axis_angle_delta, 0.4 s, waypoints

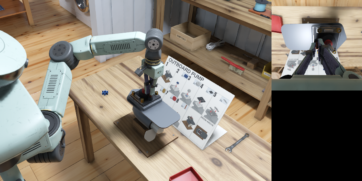R 716 23 284, 0 1 -100, 0 100 1, 6. Base. Camera 112 -639 1008, 48 61 -63, 79 -61 0

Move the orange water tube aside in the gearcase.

position: -0.8 0.6 3.0; rotation: -0.96 -0.24 0.11 0.5; gripper: 0.0
base: 0.0 0.0 0.0
